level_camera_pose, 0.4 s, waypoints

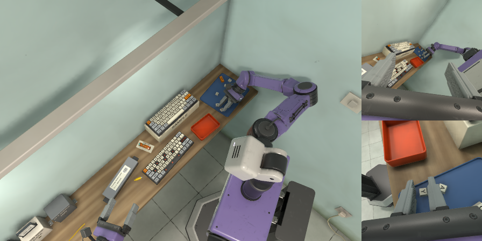R 196 1337 747, -57 71 -42, -59 0 81, 25. L -227 991 165, 34 14 93, 88 -41 -26, 94. Base. Camera 1376, -2 89 45, 100 3 0
R549834437443571458441500581025 L443748291534514593588459474094 B500500500

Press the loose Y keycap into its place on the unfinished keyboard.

R549837437443571458441500581025
